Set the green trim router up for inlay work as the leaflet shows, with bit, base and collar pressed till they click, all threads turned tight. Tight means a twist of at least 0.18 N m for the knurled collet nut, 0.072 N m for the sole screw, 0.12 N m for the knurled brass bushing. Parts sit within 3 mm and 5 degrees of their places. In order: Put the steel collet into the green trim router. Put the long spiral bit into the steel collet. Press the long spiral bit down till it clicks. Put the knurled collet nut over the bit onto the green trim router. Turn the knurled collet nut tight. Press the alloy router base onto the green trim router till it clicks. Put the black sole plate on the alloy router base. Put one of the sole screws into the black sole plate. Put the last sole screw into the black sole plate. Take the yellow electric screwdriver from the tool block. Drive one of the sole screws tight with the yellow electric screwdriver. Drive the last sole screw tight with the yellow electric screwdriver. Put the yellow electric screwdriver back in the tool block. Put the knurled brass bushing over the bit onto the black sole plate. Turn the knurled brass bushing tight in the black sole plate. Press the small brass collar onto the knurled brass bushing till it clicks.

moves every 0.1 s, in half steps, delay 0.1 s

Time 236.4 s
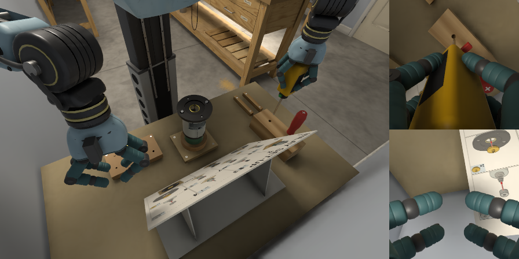C553 R466588286509595471596500528018t519483609i519517609m481517609r481482609e391526332 L573594365500600500597500476016t519515629i519483630m481481631r481518631e588543441

hold
hold
L472478499
L442458493
L409438487
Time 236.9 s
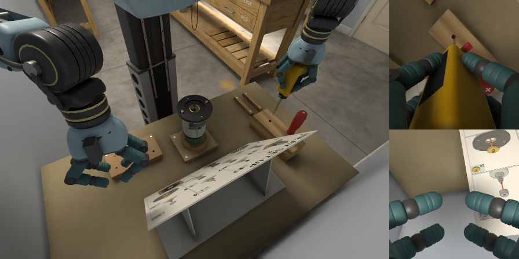C553 R466588286509595471596500528018t519483609i519517609m481517609r481482609e391526332 L573594365500600500597500476016t519515629i519483630m481481631r481518631e588543441

L390428483e483474445
L380422483
L375422482e470458428
L373424483e466452427
